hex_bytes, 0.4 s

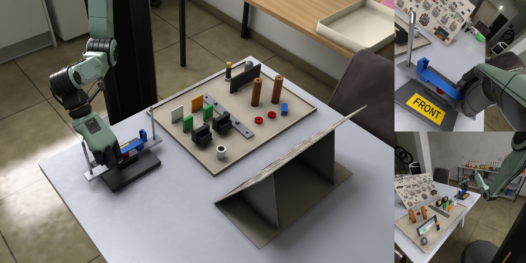R -263 941 810, 1 100 1, 65 1 -76, 19, tips 20 36 149, 32 74 150, 9 75 150, -14 52 68. Base. Camera 1778, 0 71 70, 100 -1 0

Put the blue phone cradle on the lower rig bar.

800800800800800800CC07F97B28047FD83980980083C80A8007EE808800800800
